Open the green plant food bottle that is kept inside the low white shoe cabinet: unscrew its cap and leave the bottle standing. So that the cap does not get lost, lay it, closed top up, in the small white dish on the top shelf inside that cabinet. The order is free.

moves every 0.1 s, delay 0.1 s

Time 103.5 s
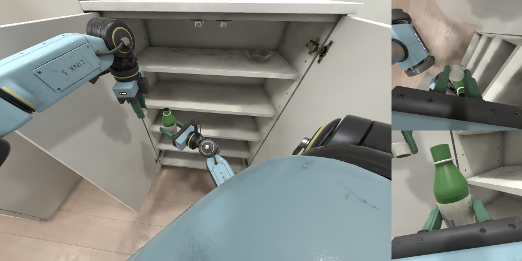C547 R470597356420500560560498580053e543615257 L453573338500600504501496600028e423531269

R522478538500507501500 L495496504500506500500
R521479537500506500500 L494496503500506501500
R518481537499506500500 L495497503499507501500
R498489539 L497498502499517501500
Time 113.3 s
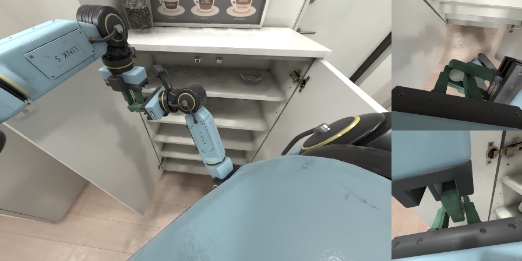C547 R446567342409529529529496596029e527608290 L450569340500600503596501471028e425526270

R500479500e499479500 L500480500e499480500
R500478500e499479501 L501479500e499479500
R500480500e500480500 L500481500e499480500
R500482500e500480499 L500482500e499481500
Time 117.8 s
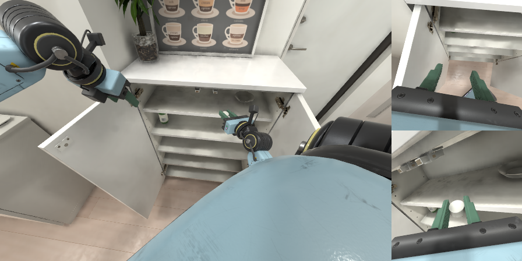C547 R535597369469516594595513529029e553613246 L445561337506587550596509473059e396531253

R501500501
hold
R500500500
R503500504500501502500
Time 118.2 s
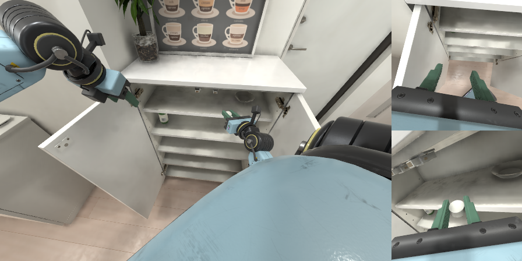C547 R536597369471516594595513527029e553613246 L445561337506587550596509473059e396531253

R508500511500503505500
R514500519500504508500
R518500525499506510500
R522499529499507511500
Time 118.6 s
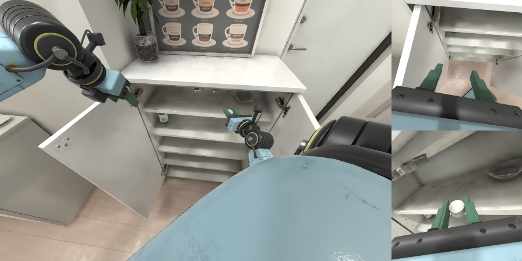C547 R540597375474514595595522523029e551614253 L445561337506587550596509473059e396531253

R523499530500507512500
R524499531500507513500
R524499532501508512500
R523499531501507511500
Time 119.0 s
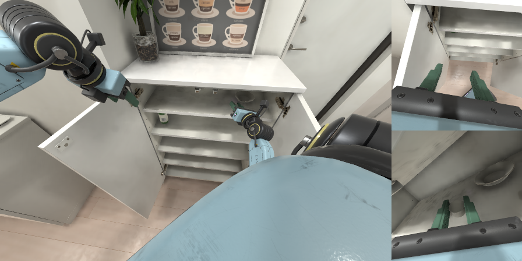C547 R550596388481510598591540513029e549615266 L445561337506587550596509473059e396531253

R522500530500506510500e499499529
R522500529500506509500e500498528
R520500527500506508500e499497526
R519499526500505506500e499496526
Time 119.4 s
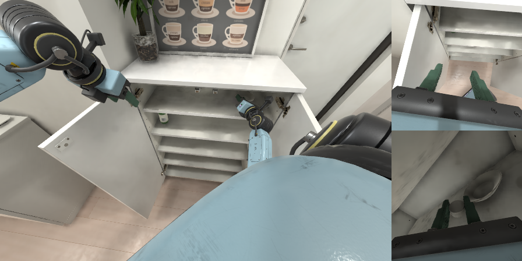C547 R560596401489506599585553506029e549614278 L445561337506587550596509473059e396531253

R518499525500505504500
R516499523500504503500
R515499520500503503500
R511499514500502502500
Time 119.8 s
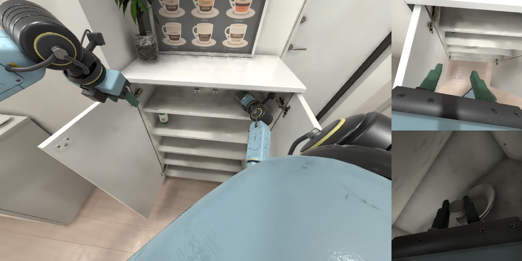C547 R568596412495506600581558501029e550612288 L445561337506587550596509473059e396531253

R504500506
hold
hold
hold
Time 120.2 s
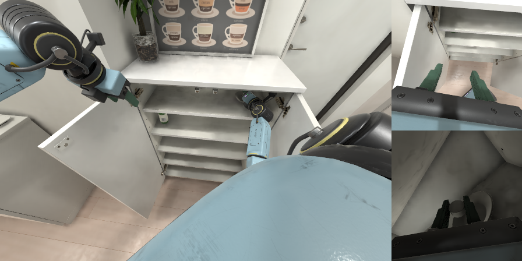C547 R570596414496506600581559500029e550612290 L445561337506587550596509473059e396531253

R500502501498500499500
R500504503497500497500
R500505503497500496500
R499504503497500496500
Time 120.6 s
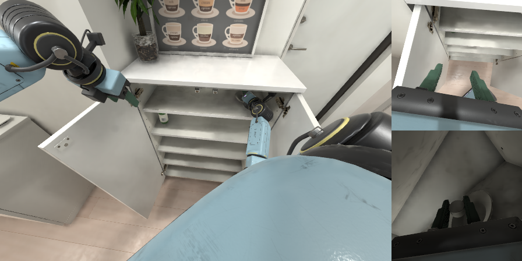C547 R570597415497508600582557498029e550611291 L445561337506587550596509473059e396531253

R499504503497500496500
R500504503497500496500
R500504503496499496500
R500505503496499496500
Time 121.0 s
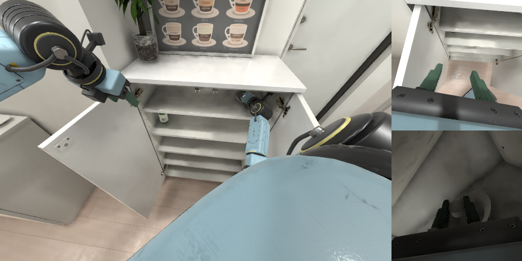C547 R570599416497513599585552495029e549611293 L445561337506587550596509473059e396531253

R500505503497499496500
R499504503497499496500
R499504503497500496500
R500504503497500496500
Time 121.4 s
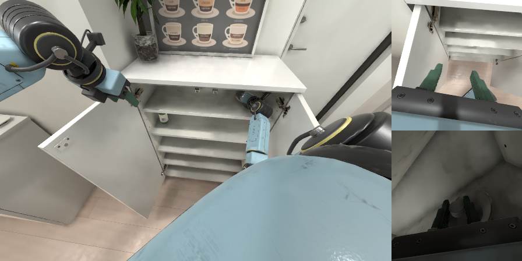C547 R569600418497519598588546494029e550610295 L445561337506587550596509473059e396531253

R500504502497499496500
R500504502496499496500
R500505503496499496500
R499504503497499497500
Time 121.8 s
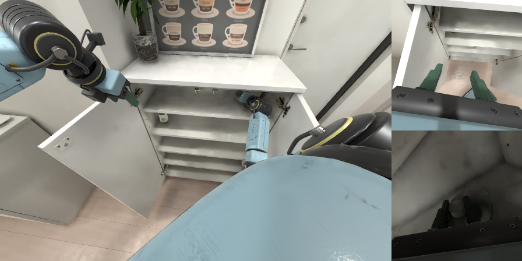C547 R569602419497524597591540493029e551609296 L445561337506587550596509473059e396531253

hold
R500501500500500499500
hold
hold
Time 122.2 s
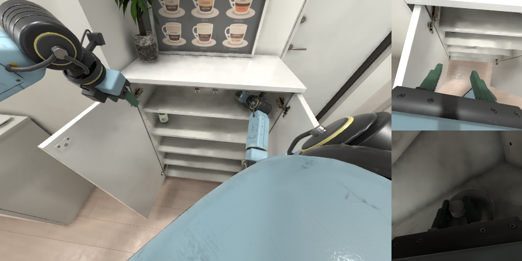C547 R569603419497526597592538493029e551609297 L445561337506587550596509473059e396531253

hold
hold
hold
R499500501
R499500501500500500508
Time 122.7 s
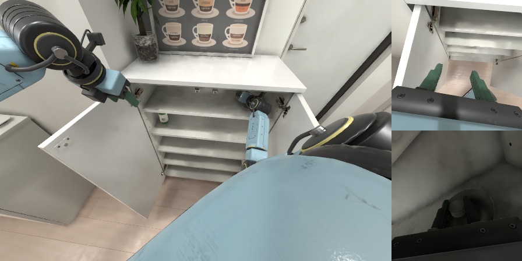C547 R569603419497526597592538493029e551609297 L445561337506587550596509473059e396531253

hold
R500500500500500500510
hold
R500501500
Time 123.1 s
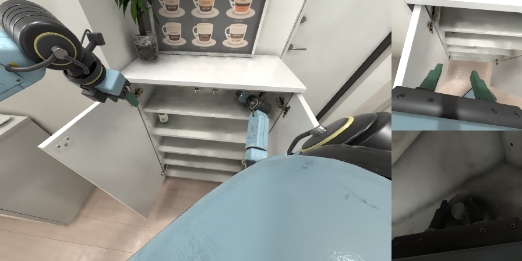C547 R569603420497526597592537493039e551609297 L445561337506587550596509473059e396531253

hold
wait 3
R500501500500500501496
hold
R499501500500500500497
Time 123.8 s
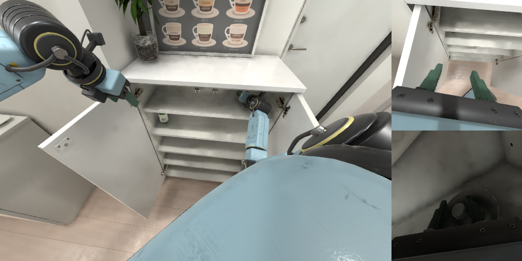C547 R569603420497526596592538492035e551609297 L445561337506587550596509473059e396531253

hold
hold
R500500500501500500504
hold
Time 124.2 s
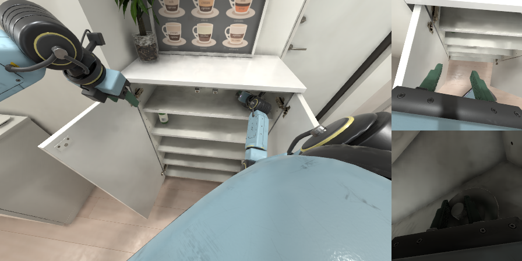C547 R569603420497526596592538492032e550609297 L445561337506587550596509473059e396531253

R500500500
hold
R500499499500500502500
R500497497502500503500
R500495496504501504503
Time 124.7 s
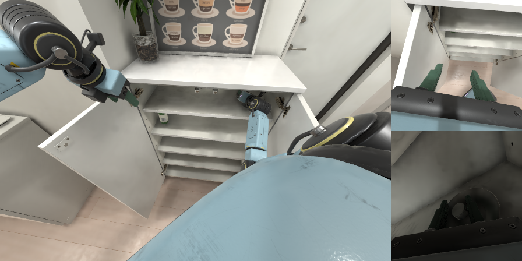C547 R569603419497525597592539493036e550609296 L445561337506587550596509473059e396531253

R501495497504501505503
R501495497504501505500
R501495497504501505500
R500495496504501505500
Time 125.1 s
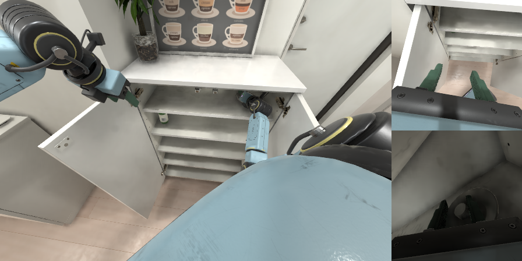C547 R569601418497519598589546494039e549610294 L445561337506587550596509473059e396531253

R500494496504501504500
R500494496504501504500
R499495495504500505500
R497495492504500505500
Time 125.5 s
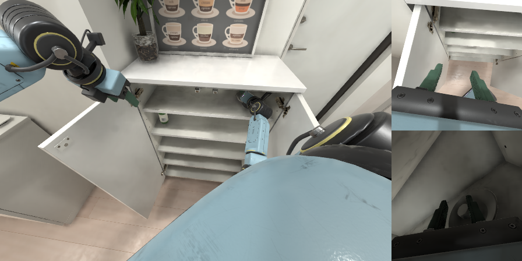C547 R569598416497513599585552496039e549611292 L445561337506587550596509473059e396531253

R496495489504500504500
R492496484504498503500
R487497478503497501500
R483498474502496499500
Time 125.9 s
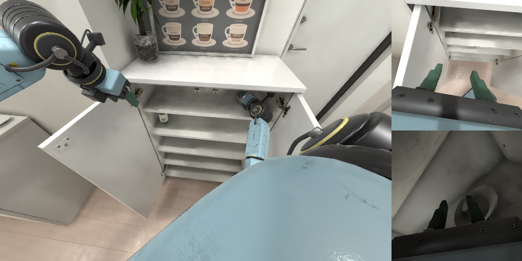C547 R566596410494507600582557500039e548613284 L445561337506587550596509473059e396531253

R482499474501496496500
R482501474500495494500
R481502473500495493500
R478502471500494491504
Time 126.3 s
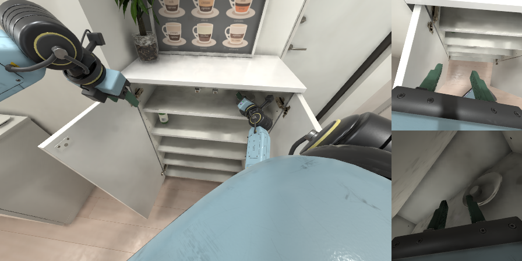C547 R558596398488507599586551506039e547615273 L445561337506587550596509473059e396531253

R476501467500493488500e508501467
R475501465500492487500e510499465
R475501465500492487500e509497466
R475501467500493487505e508496468
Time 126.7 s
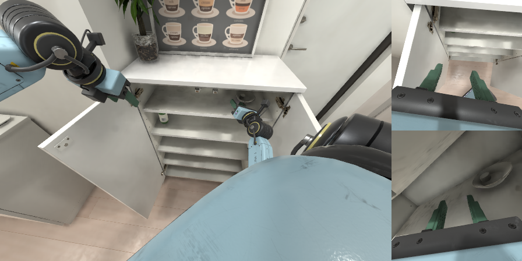C547 R548597384480510597592535515043e550615258 L445561337506587550596509473059e396531253

R476501468500493487500e508495469
R479501471500493488500e508494473
R484501477501494491500e507495479
R489501485501496494500
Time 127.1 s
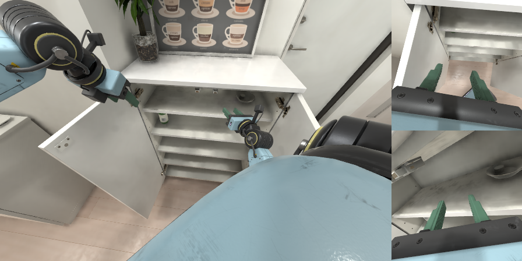C547 R538597371473515595595517524048e552613246 L445561337506587550596509473059e396532253

R495501494
R499500499500499500503
hold
hold
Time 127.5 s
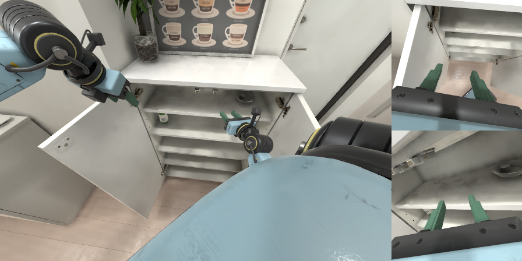C547 R536597368471515594595514527051e553612244 L445561337506587550596509473059e396531253

hold
hold
hold
hold
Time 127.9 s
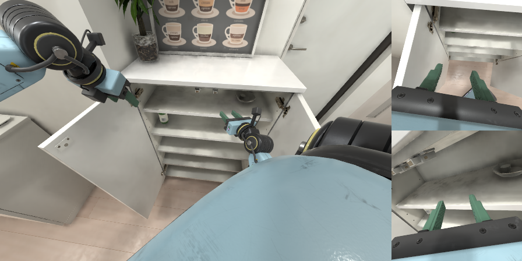C547 R536598368471515594595514527051e553612244 L445561337506587550596509473059e396531253

hold
hold
hold
hold
